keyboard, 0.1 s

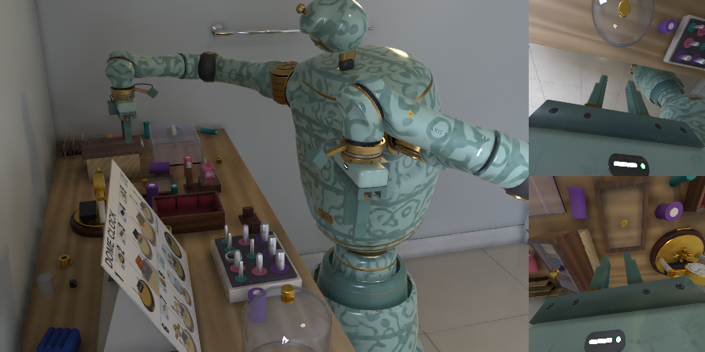R -394 585 1541, 0 100 0, 38 0 -93, 26. L 156 458 814, -1 100 0, -23 0 97, 34. Base. Camera 1493, 1 42 91, 100 -1 0

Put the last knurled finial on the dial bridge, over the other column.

B 3 5 -0.7
